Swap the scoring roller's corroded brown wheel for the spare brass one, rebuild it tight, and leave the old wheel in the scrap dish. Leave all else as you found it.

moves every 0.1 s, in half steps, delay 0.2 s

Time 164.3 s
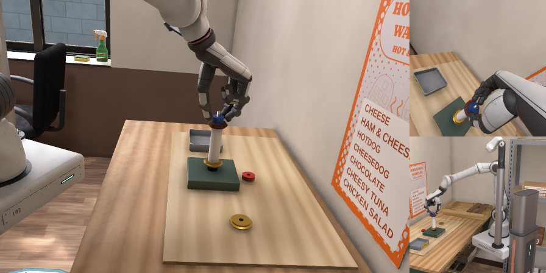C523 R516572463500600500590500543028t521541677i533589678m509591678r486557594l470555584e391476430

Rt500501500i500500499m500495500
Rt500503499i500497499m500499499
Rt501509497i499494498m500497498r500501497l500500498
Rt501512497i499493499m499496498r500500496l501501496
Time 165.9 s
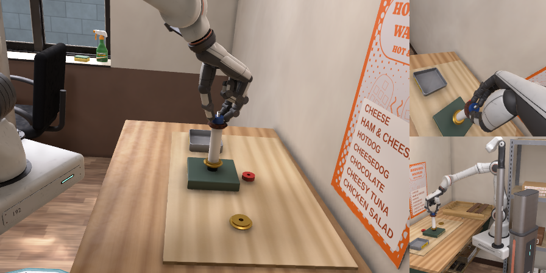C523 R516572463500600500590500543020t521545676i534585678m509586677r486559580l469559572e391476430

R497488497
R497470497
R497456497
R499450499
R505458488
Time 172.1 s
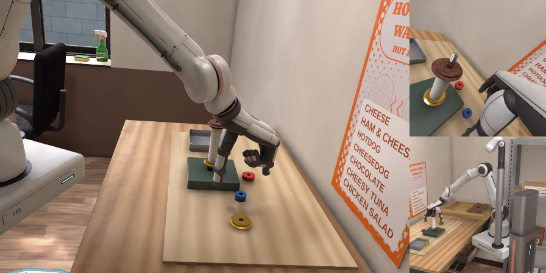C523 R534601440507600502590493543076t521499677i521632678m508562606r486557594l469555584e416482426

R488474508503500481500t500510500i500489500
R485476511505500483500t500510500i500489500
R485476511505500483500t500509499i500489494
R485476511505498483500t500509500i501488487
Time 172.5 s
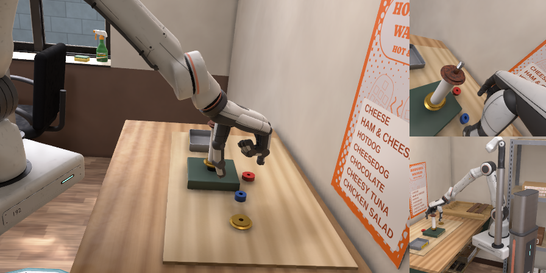C523 R532596442520598504588480543057t521511677i521618678m508562606r486557594l469555584e408480427

R485478511504498484500t500508496i502488479
R485476511504500484500t500509490i502490485
R484474512506500484500t501510482i501497493
R481472515508498486500i501497499
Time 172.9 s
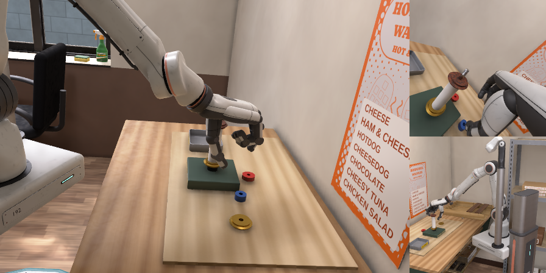C523 R530591445532594507585468543036t522523673i523600657m508562606r486557594l469555584e401478427

R480468519508498488500t501504490i500498500
R478464524507498495500t501504495
R477462525506496503500t501504497
R481464523505496510500t500504499
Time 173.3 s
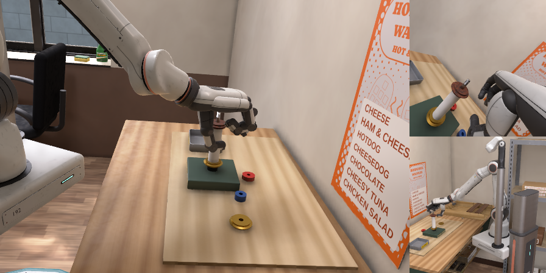C523 R526583450540591512581459541027t523531656i524598657m508562606r486557594l469555584e393477428

R485468522504498517500
R488474519502498518500t500501499i500497499m500500499l501500500
R489478515502498518500t501501500i500499500
R489478512502498518500
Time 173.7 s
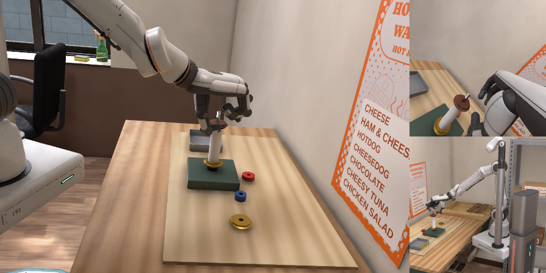C523 R522577455531594515584466542023t523535655i524597657m508562606r486557594l470555584e388476428

R489478512501500517500i500501500m500500501
R489480515501500517500
R489480515501500517500
R491480513499498518500
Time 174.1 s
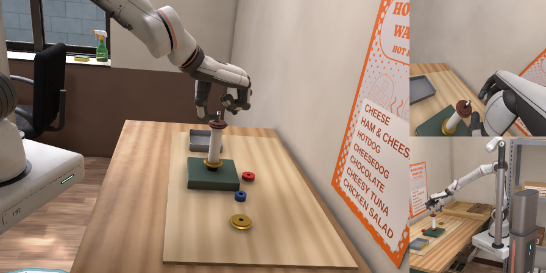C523 R519572458518597516588476542022t524536655i524597656m509562606r486557594l470555584e387476429

R491480513499498518500
R491480513499500518500
R491482513501500517500
R492486509499500513500
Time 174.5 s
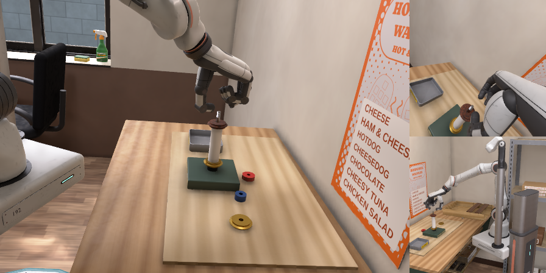C523 R517568462505599516590489543022t524536655i524597656m509562606r486557594l470555584e389476429

R493490505499500510500
R494492503
R497494503500500503500
hold
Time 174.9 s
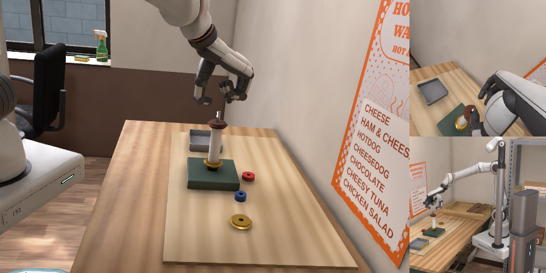C523 R515566463497599516590496542022t524536655i524597656m509562606r486557594l470555584e390476429

hold
hold
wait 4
R498498496
hold
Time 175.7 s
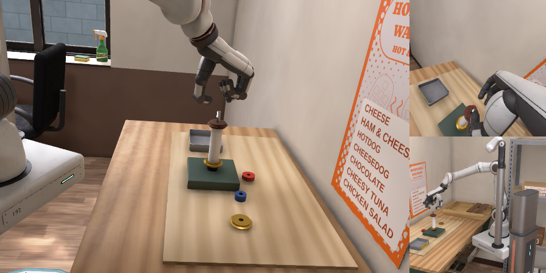C523 R515566464496599516591496542022t524536655i524597656m509562606r486557594l470555584e391476429

hold
hold
R500520497
R501544496
R500556497
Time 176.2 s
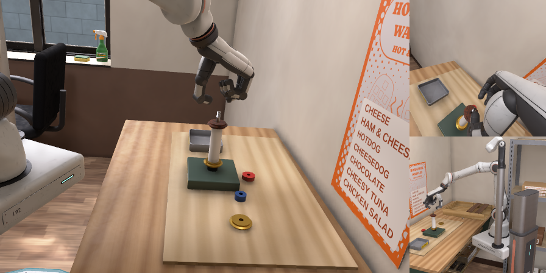C523 R516566464497599516591496542022t524536655i524597656m509562606r486557594l470555584e391476429

R499552499
R499536499
R497522497
R497508497
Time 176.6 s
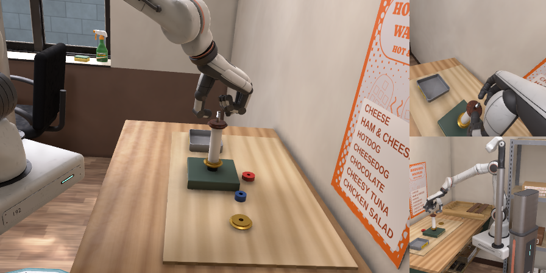C523 R516578463496599516590497542022t524536655i524597656m509562606r486557594l470555584e396477429

hold
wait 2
R499500499
hold
hold
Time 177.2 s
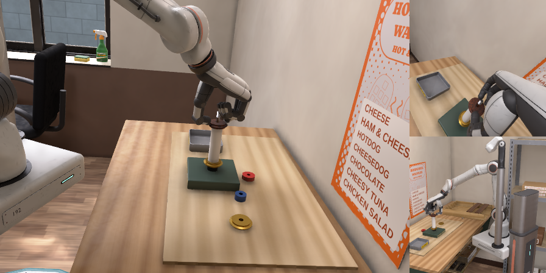C523 R516580463496599516591497542022t524536655i524597656m509562606r486557594l470555584e396477429

hold
R497498500
R499498501
R499500501
Rt500500499
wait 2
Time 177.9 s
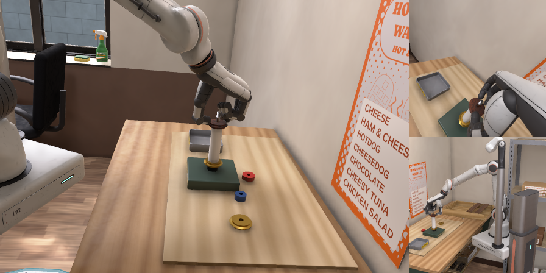C523 R516580464496599516591497542022t524536654i524597656m509562606r486557594l470555584e396477429

hold
Rt500503500i500497500
R499496499t500505500i500495500
hold
Rt500500501i501495500
Rt500506498i501492497m500500498r500500498l500500499
Rt501515494i503485492m500499495r500500496l500500496
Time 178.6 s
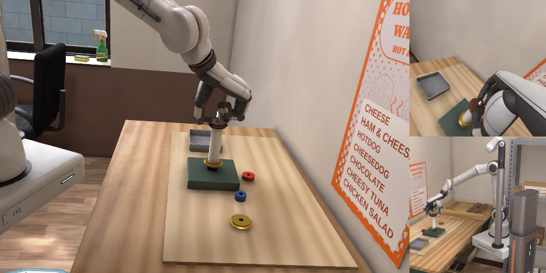C523 R516580464496599516591497542018t524539655i524595657m509562606r486557594l470555584e396477429

Rt502523490i504479488r500500496l501501496
Ri504479489m500500495r500500496l501501496
Rt502524490i504477489m500500495r500500496l501501496
Rm501500496r500500496
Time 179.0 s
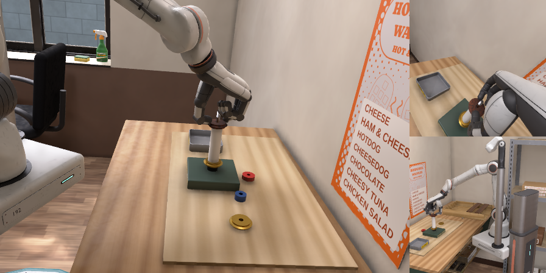C523 R516580464496599516591497542017t524539655i524594657m509561601r486557590l470556580e396477429

Rm501500496r500501496l500501497
Rm500500496r500501496l500501497
Rm500500496r500501496l500501497
Rm500501496r499501497l500501497
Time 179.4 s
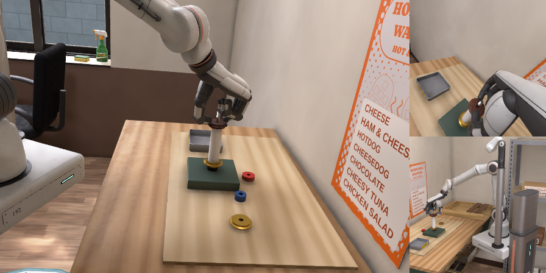C523 R516580464496599516591497542017t524539655i524594657m509561595r486557585l470557576e396477429

hold
Rm500502498r499502498l500501499
hold
R499496499
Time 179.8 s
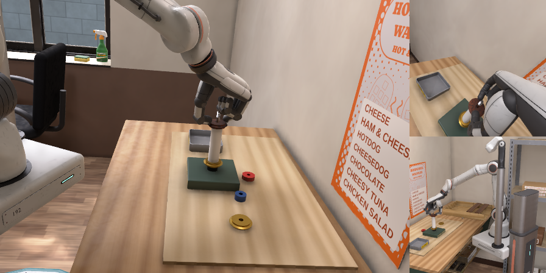C523 R516580464496599516591497542018t524539655i524594657m509563590r486559580l469559573e396477429

R499490499m500501499r500502499
R499468499
R499442499
R497430497
R497430500
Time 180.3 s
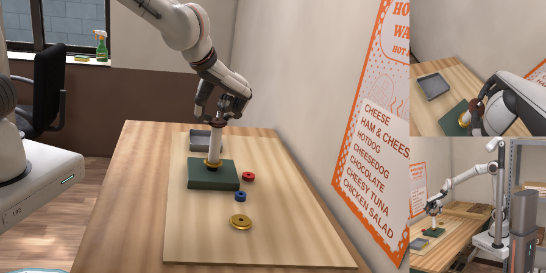C523 R516576464496599516591497542019t524538656i524593657m509564589r486561580l469559572e394477429

R499444510500496500500
R497464524500490500500
R494494551500486500500
R490520575500484500500
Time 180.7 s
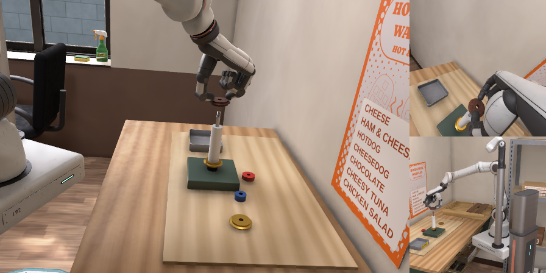C523 R516563465497599516590496544019t524538656i524593657m509564589r486561580l469559572e391476429

R488544587501482501500
R491552587501480501500
R491560584501480499500
R489562583501480499500
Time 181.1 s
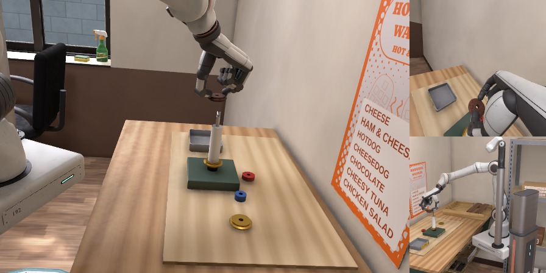C523 R514569482494599514583497556019t524538656i524593657m509564589r486561580l469559572e398477432

R489566580503482500500
R490566578504482498500
R492570577504480498500
R492570574503480497500
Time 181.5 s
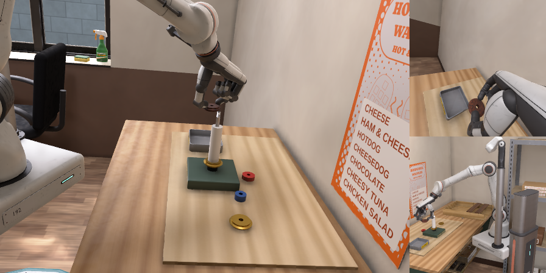C523 R513583501491599513574498568019t524538656i524593657m509564589r486561580l469559572e409480437

R491572568501482499500
R493566561503484500500
R495550541504488498500
R497532521504494498500t502525488i504478490
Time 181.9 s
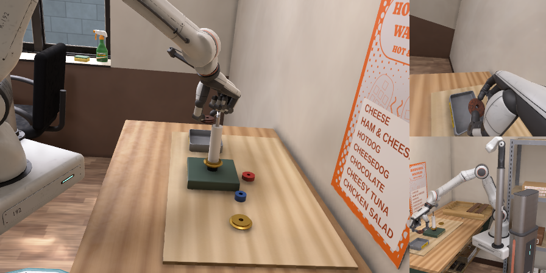C523 R511599517489599511562498578019t524538656i524593657m509564589r486561580l469559572e421486446

R496514507503498497500
hold
R499498499
hold
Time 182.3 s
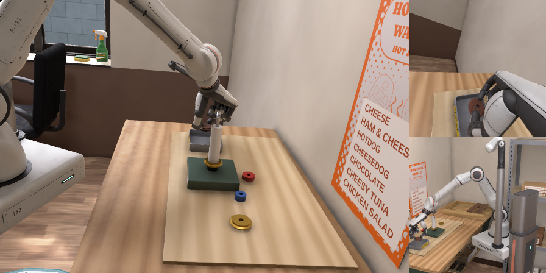C523 R511606522489599511558497581018t524539655i524594658m509564589r486561580l469559572e423488448

hold
hold
R501512496
R504530493
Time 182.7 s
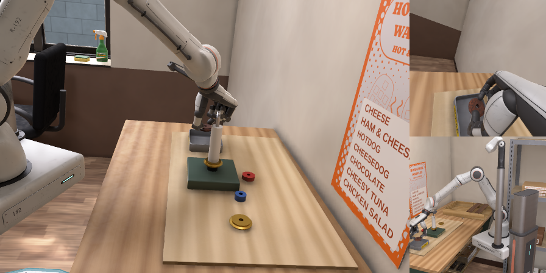C523 R511606522490599512559496581018t524539655i524594658m509564589r486561580l469559572e424488448

R501548493501500501500
R498552496
R499538499
R499516499
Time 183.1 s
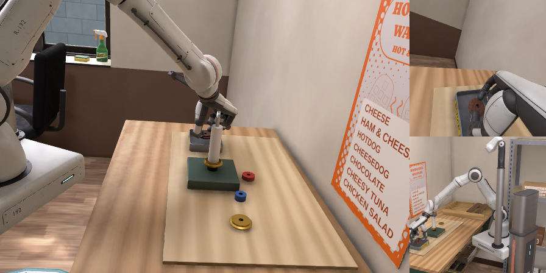C523 R511616521489599512558497581018t524539655i524594658m509564589r486561580l469559572e429491449

hold
hold
hold
hold
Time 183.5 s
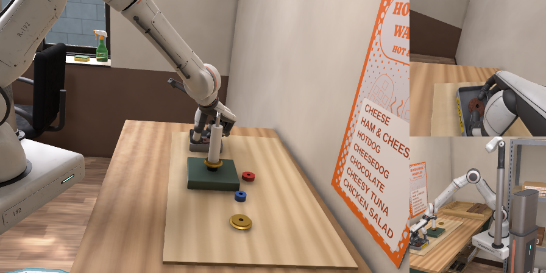C523 R511618521489599512559496581018t524539655i524594658m509564589r486561580l469559572e430492450

Rt501518492i503482492
Rt500506498i501494498
R499496499t500499500i500501500
Ri500502500
Rt500497500i500503500
R499492499t499496500i499504500m500499503r500499502l500499502
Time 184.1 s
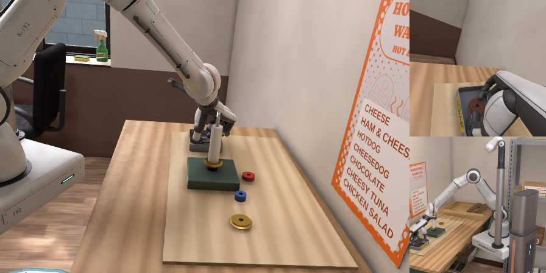C523 R511618521489599512559496581019t524539655i524594658m509564589r486561580l469559572e430492450

R499464499t500498500i500502499m500499508r500500505l500500504
R497434497500500497500m500499508r500498505l500499505
R495410493507504487500m500500509r500495506l502496505
R494402489515506478500m500499508r500497506l502497505
